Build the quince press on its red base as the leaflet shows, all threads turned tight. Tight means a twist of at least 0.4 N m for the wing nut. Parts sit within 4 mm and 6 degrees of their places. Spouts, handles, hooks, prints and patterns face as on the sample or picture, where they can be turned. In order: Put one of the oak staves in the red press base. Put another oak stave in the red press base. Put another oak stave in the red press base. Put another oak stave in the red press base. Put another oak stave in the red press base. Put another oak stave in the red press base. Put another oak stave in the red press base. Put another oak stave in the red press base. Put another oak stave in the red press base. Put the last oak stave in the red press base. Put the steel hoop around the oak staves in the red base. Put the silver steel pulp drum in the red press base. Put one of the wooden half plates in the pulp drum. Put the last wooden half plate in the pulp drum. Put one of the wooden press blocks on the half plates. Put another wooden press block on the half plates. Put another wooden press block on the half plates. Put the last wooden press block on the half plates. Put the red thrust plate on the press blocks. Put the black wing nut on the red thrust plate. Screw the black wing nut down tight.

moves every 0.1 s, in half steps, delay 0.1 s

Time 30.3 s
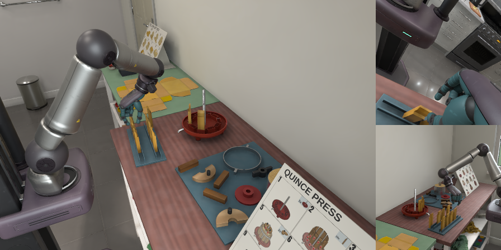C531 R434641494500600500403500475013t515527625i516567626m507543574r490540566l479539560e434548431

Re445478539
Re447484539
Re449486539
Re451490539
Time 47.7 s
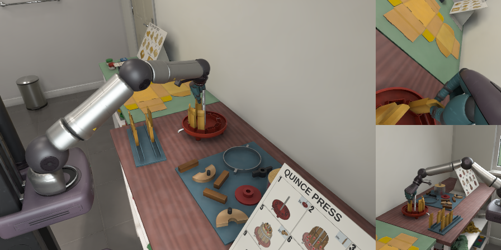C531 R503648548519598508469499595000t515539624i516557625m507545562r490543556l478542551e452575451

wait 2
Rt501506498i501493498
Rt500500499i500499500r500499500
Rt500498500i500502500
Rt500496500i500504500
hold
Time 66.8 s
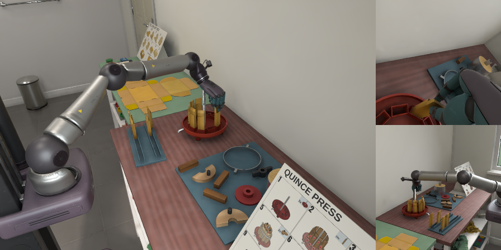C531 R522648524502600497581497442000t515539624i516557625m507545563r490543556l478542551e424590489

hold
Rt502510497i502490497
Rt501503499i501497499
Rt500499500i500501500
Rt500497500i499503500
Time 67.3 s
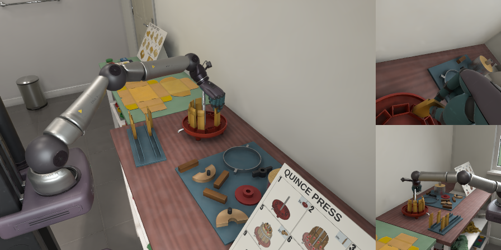C531 R522648524502600497581497442000t516539624i516557625m507545563r490543556l478542551e424590489

Rt500497500i499503500
hold
R498498496
hold
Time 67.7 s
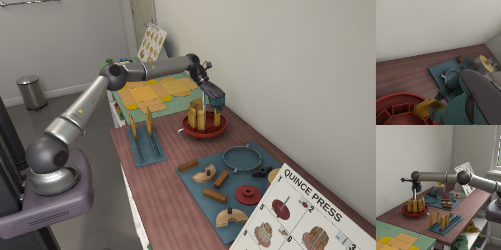C531 R522649524502600497581497442002t515535624i516560625m507545563r490543556l478542551e424590489

Rt500494500i500505500m500500502r500499501l500499501
R498496498t500493500m500501504r500499502l500499504
R500490498m500500505r500498506l500499503
R500476496m500498507r500499504l501499505
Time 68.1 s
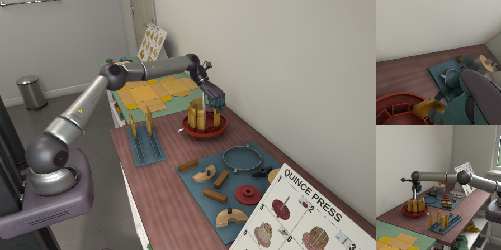C531 R522649524502600497581497442008t515531624i516564625m507545565r490542557l478541552e423590489

R500464496m499499506r500499507l501499504
R498468496m500499504r500499505l501499504
R498480496m500500502r500499503e509486489
Rm500500502r500500502e515482485
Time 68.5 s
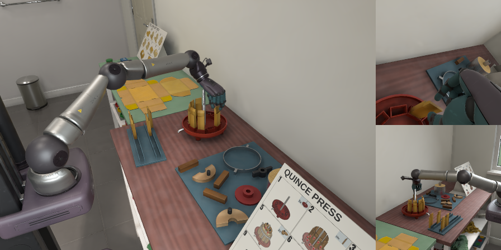C531 R522644524502600497581497442011t515528624i516566625m506544572r490541564l479539558e424589488

Rr500500501l500500501e518478480
Re520480480
R498494498t500499500i500501500e520482480
R496466498e514480479
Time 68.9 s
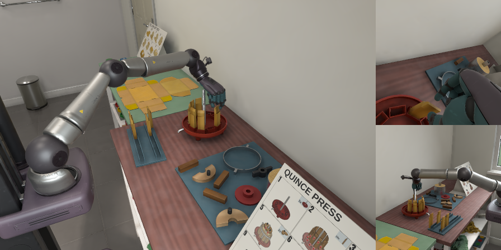C531 R522643524502600497581497442011t515528624i516566625m506544574r490540566l479539559e426585486

R490426499500498498500e502468480
R467400495500492498500i499501500e472440481
R439398494500484500500e438414480
R405424493502476502500
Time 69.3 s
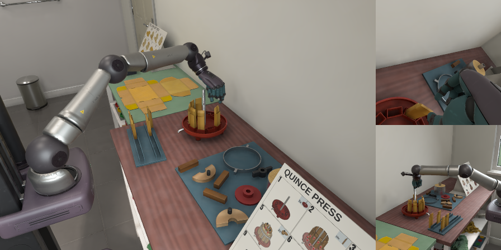C531 R521634524503600497582496443013t515527624i516567625m506544574r490540566l478539560e426579482

R383454493502470502500
R369486490500466502500
R365504491500466502500
R365514491500466502500
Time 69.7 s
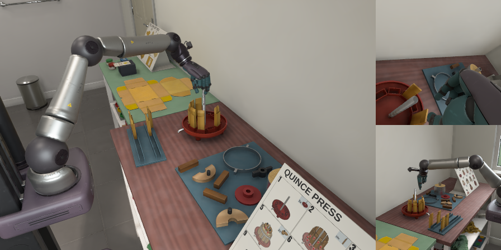C531 R502624524502600498590497457013t515527624i515567625m506544574r490540566l478539560e408560476

R365518491500464502500
R365518491500464502500
R365516491500466502500
R369516490500466502500
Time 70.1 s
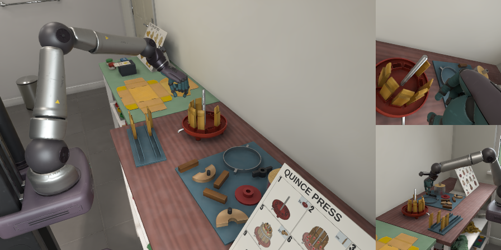C531 R479627523502600499597498477013t515527624i515567625m506544574r490540566l478539560e392547466

R371518492500466502500
R375518492500468502500
R379520493500468502500
R383520493500470502500
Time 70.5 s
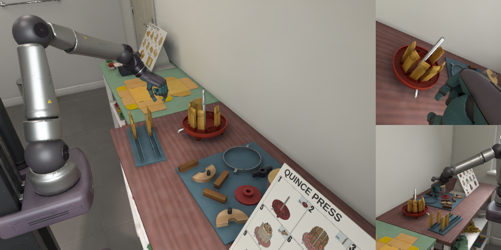C531 R457630522502600500600498497013t515527624i515567625m506544574r490540566l478539560e382540454

R387522493500470502500
R393526492500472502500
R401530491500474502500
R421532493500480502500
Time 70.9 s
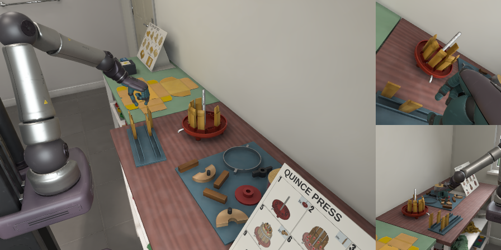C531 R437634521501600500599499515013t515527624i515567625m506544574r490540566l478539560e378537445

R445530495500486502500
R470522497
R488512497
R496504498
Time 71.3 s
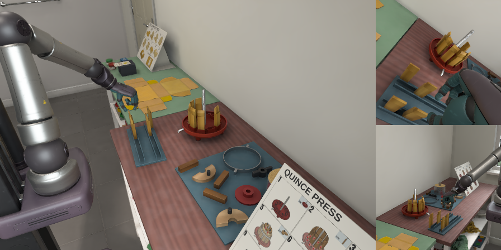C531 R426640520500600500597500525013t515527624i515567625m506544574r490540566l478539560e376536443

hold
hold
hold
R500516498t500501500i500499500
R502534500t500505499i501495499m500500499r500500499l500500499
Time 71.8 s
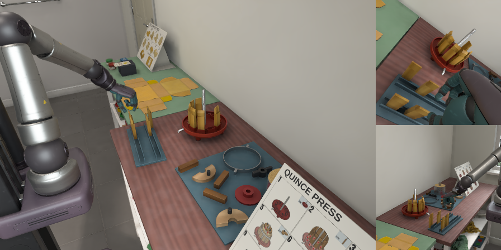C531 R425640520500600500597500525013t515527624i515567625m506544574r490540566l478539560e376536443

R502550498t500504500i500496500m500500501r500499500l501500500
R502556498t500504499i500496499m500500499r500500499
R500552498t500500501i500499501m500500501r500500501
R500544498t500503499i500496499m500500499r500501500
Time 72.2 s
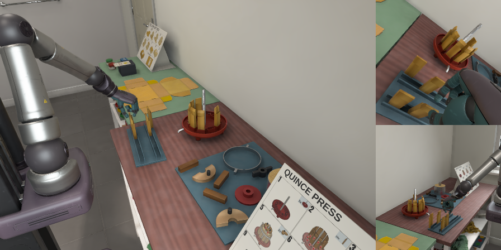C531 R426649520500600500597500525006t515532624i515562625m506544574r490540566l479539559e374538448

R500528498t500498500i500501500m500500501
Rt500499500i500501500
hold
Rt500503501i500497501
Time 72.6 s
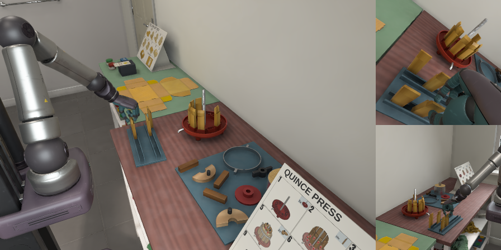C531 R426654521500600500597500525007t515531624i516562625m506544575r490541566l479539559e373540453

hold
Rt500504500i500495500
Rt500505500i501493500
Rt500505500i501494500
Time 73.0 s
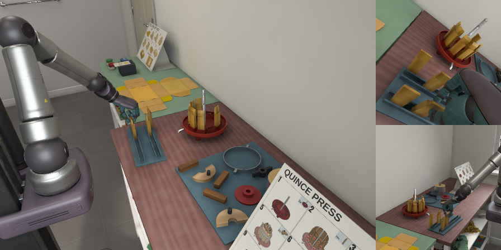C531 R426654521500600500597500525001t515534624i516558626m506544575r490541566l479539559e373541453

Rt500505500i501494500
Rt500504499i501495498m500500499
Rt501509497i502489496m500500497r500500498l500500498
Rt501514494i502485493r500500497
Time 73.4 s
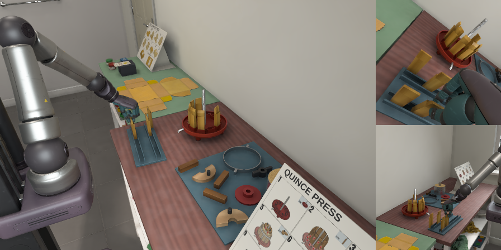C531 R426654521500600500597500525000t515536625i516555626m506544574r490541566l479539559e373540453

Rt501515494m500500497l500500497
R500496498t502516494i503484494m500500497r500500497
R500482498i503485495m500500497r500500497l501501498
R500462498t502515495m500500497l501501498
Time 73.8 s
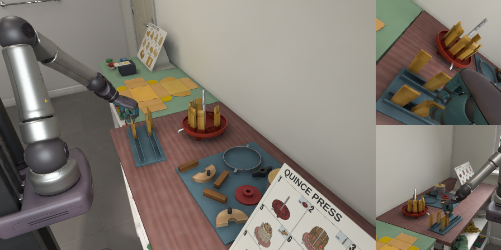C531 R426653521500600500597500525000t515537624i517555626m506544570r490540562l479539556e373540453

R504430498i502484494m500500497r500500497l501501498
R510404499
R528388501500502500500m500500497r500501497l500500498
R547386504500504500500
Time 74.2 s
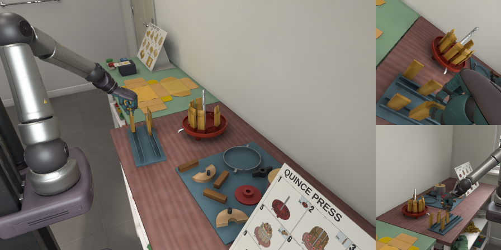C531 R427641521500600500597500525000t515537624i517554626m506544567r490540559l479540554e375537446

R571394509500506500500m500500497r500501498l500500498
R587406512500506500500
R604422512500508498500
R612434512500508498500t503515495m500501499r499501499l500501499
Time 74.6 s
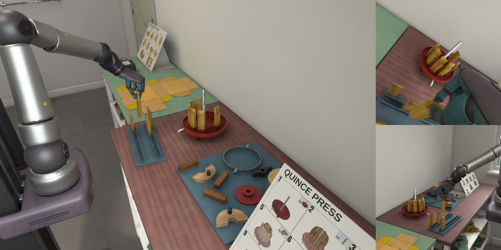C531 R439624523500600500598500522000t515537624i517554626m507544564r491541557l479540552e380535439

R618444513500508498500
R622452513500508500500
R624456514502510498500
R624458514502510498500
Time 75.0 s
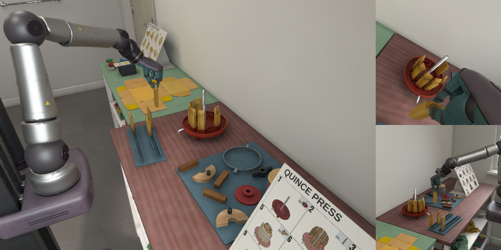C531 R459614525500600499599500517000t515537624i517554626m507545563r490542556l478541551e385537446

R624458514502510498500
R624458512500508498500
R624460512500508498500
R624460512502508498500
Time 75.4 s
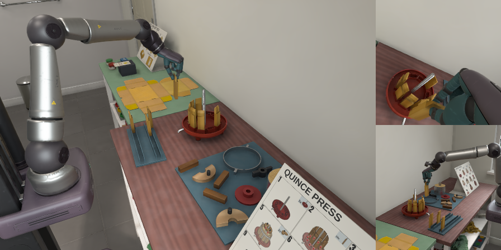C531 R481607528501600499599499511000t515537624i517554626m507545563r490542556l478541551e393541456

R624460514502510498500
R624460514502510498500
R624466514500510500500
R622476513500508500500
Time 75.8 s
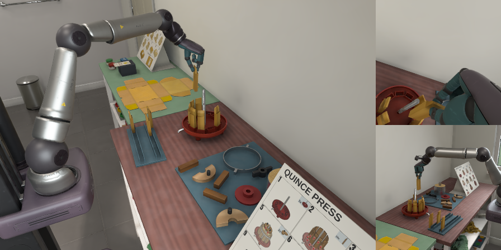C531 R503601531502600499600498505000t515537624i517554626m507545563r490542556l478541551e407550465

R612508512502508498500
R595540509502506498500t504515495i502485494r500501499
R567574506502504498500
R543592504502504498500
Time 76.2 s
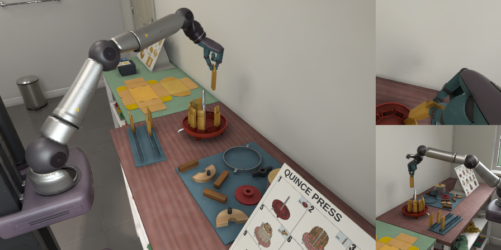C531 R522604534501600499600499501000t516537624i517554626m507545563r490543556l478541551e426565472

R520596500
R508592497
R502584496
R498582496
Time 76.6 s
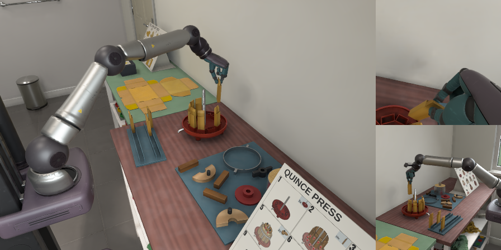C531 R526620534502600500600498499000t516537624i517554626m507545563r490543556l478541551e428570474

R498580498
R498578498
R498568498
R498554496
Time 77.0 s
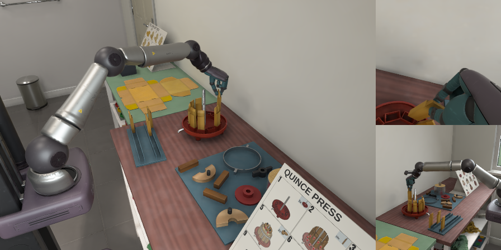C531 R526634534502600500600498499000t516537624i517554626m507545563r490543556l478541551e427572476

R498530496
hold
hold
hold
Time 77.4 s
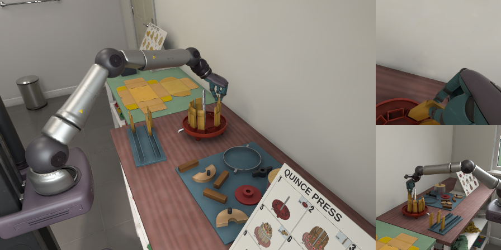C531 R526640534502600500600498499000t516537624i517554626m507545563r490543556l478541551e427573478

R496508496499498494500
R493514495499498490500
R494520497499498490500
R496518496
R498522496
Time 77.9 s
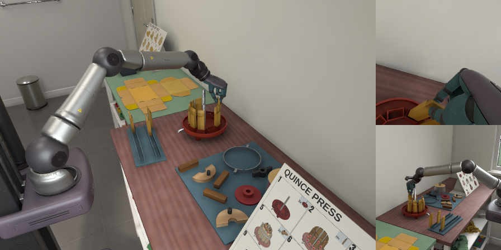C531 R525642534506600499600494500000t516537624i517554626m507545563r490543556l478541551e425572479

R500522496
R498524496e497516512
R498522498
R498514498
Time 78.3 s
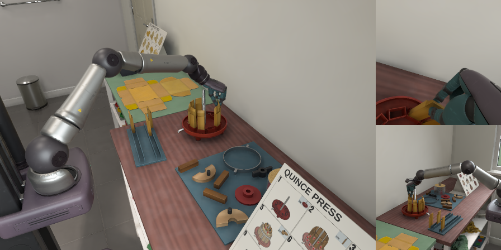C531 R525646534507600499600493500000t516537624i517554626m507545563r490543556l478541551e424574480

hold
hold
Rt502512497i501489496
Rt500504499i500496499
Rt500499500i500501500
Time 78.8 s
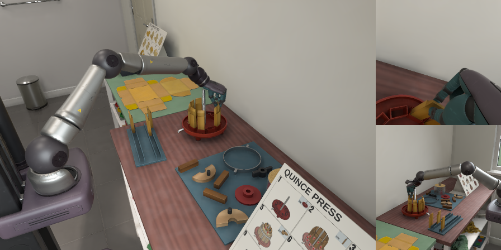C531 R525648534507600499600493500000t516537625i516554626m507545563r490543556l478541551e424575481

Rt500497500i500503500
Rt500495500i500505500
Rt500495499i499507499m500499505r500498504l500500503
Rt499498499i499505499m500499504r500499504l500499503
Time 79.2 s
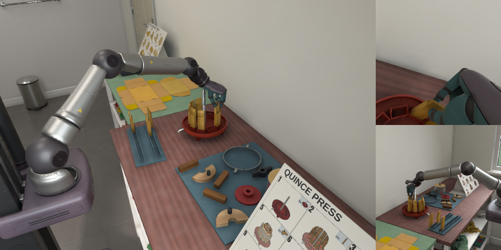C531 R525648534507600499600493500004t516533625i516558626m507545563r490543556l478541551e424575481

Rt499500500i499502500m500499508r500498507l501498506
Rt499497500i499505500l500499504
Rm500501504r500500504l500500503
R500492498t500497500i500503500m500500502r500500502l500500502
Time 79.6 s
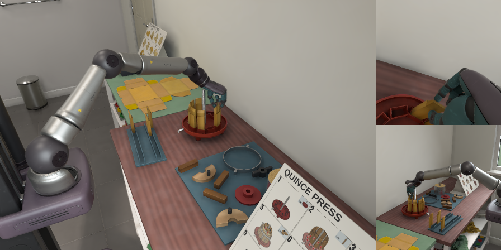C531 R525648534507600499600493500008t515530624i515564626m507543571r490540563l478540557e424575481

R500478498i500501500m500500502r500500502
R498460496
R498434496m499500502r500500502l501500501
R498412496t500499500i500501500
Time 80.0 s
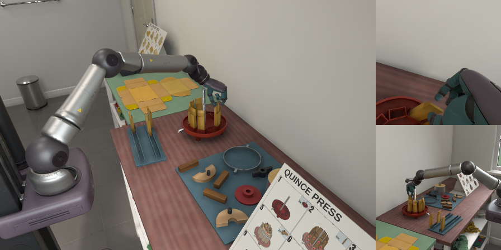C531 R525644534507600499600493500011t515528624i515566625m507544573r490541565l478540558e424574480

R492394497500498500500m500500501
R480386498
R450402499500496500500
R418426502500494502500
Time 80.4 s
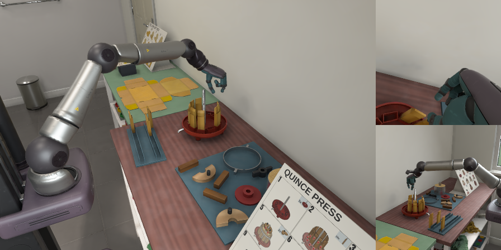C531 R523627534507600500600493501013t515527624i515567625m506544574r490541566l479540559e422568477

R392466502500490504500
R380494501500490504500
R373514500498488504500
R373520498498490504500
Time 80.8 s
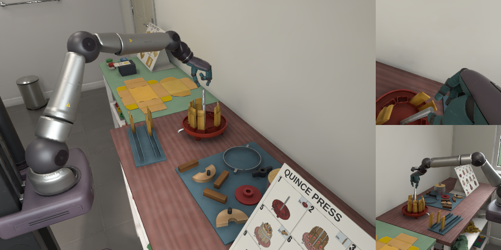C531 R505621535506600500600494507013t515527624i515567625m507544574r490541566l479540559e410557473

R371520496500490504500
R373520494500490504500
R372520490500488504500
R372520486498488504500
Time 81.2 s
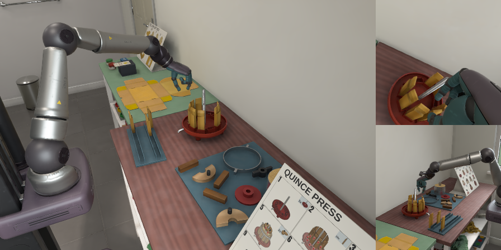C531 R483625534504600500599496513013t515527624i515567625m507544574r490541566l479540559e396549467

R373520478498488504500
R375520474500490504500
R379524469500490504500
R386530466500490504500
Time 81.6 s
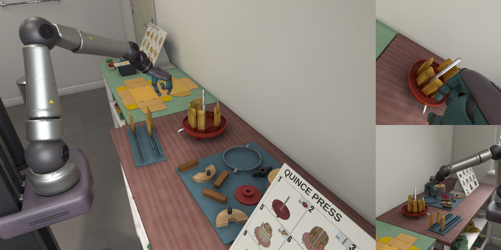C531 R462629531502600500598498520013t515527624i515567625m507544574r490541566l479540559e385543459

R400540467498492502500
R419550471498492502500
R446550481
R471544489
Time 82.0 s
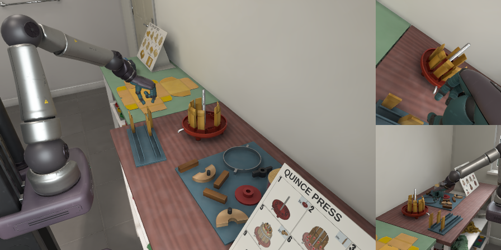C531 R445636526501600500597499525013t515527624i515567625m507544574r490541566l479540559e378540452

R487528493
hold
hold
hold
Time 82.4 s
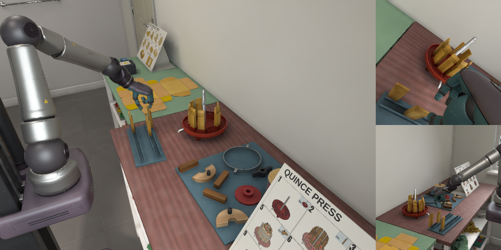C531 R443641526500600500597500525013t515527624i515567625m507544574r490541566l479540559e376540453

R500516498t500504500i500496500
R498534498i500496499m500500499r500500499
R498550498i500497500m499500500r500499500
R498554498t500504499i500496499m500500499r500500499
R500552498t500499500i499501500m500500501r500499500
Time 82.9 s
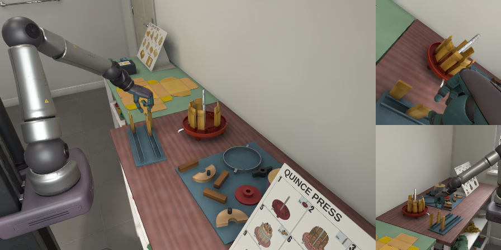C531 R442645526500600500597500525007t515531624i516563625m506544574r490540566l479540559e376542456

R500542498t500505499i500496499m500500499r500500499
R500526498t500498501i500502501m500500501r500500501
Rt501503499i501496499m500500499r500500499
Rt500498501i500501501m500500501r500500501
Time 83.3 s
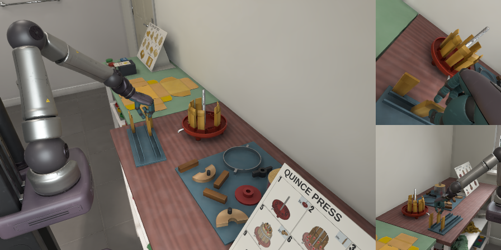C531 R442653526500600500597500525004t515533624i516561625m506543574r490540566l479540559e375545461

Rt500504500i500496500
Rt500502501
R500500498t500504500i500495500
Rt500504500i501496500
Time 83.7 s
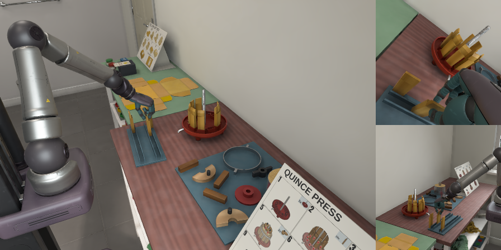C531 R442654526500600500597500525001t515535624i516559625m506543575r490540566l479540559e375545462

Rt500505500i501496500
Rt500502499i500497499r500500499
Rt501507497i501492497m500500498r500500498l500500499
Rt501512495i502487495m500500497r500500497l500500497
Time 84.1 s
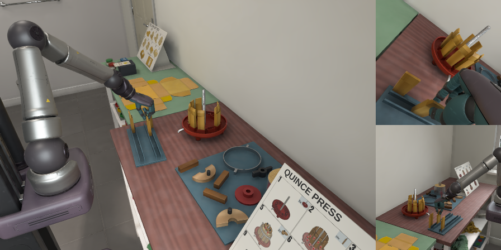C531 R442654526500600500597500525000t515537625i516557626m506543575r490540566l479540559e375545462

R500496498t501514495i502487495m500500497r500500497
R500482496m500500497r500500497
R500462498m500500497r500500497l501501498
R502430498m500500497r500500497l501501498
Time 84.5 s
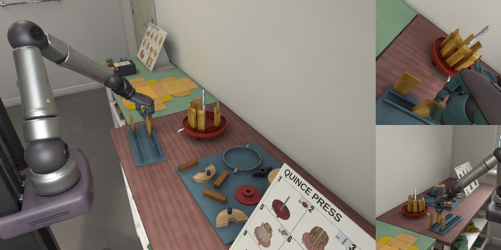C531 R442653526500600500597500525000t515537624i516555625m506544571r490540563l479540556e375545461

R506404501m500500497r500500497l500501498
R519388508500498500500
R536386517500496500500t502513496m500500497r500501497l500500498
R559398529500492500500
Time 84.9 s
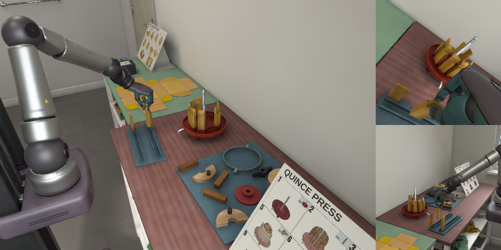C531 R444639526500600500597500525000t515538624i516555625m506544568r490540560l479541554e377540453

R578414539500488500500m500500497l500501498
R597434545500486500500
R609448544502484500500m500501497r499501499l500501499
R616456539502484500500
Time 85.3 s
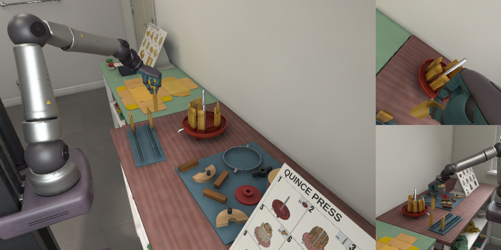C531 R456624533500600500595500531000t515538624i516555625m507544565r490541557l478542552e384540452

R620458533502484498500
R619458525502484498500r500502499l500500499
R620460521502484498500
R622460515502484498500
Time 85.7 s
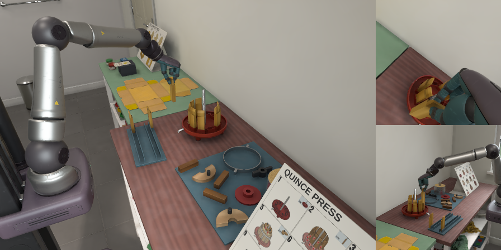C531 R476617539500600500592500540000t515538624i516555625m507545563r490542556l478542551e396544459

R622462511502484498500
R621468509502482500500
R617482507502484500500
R611506506502484500500
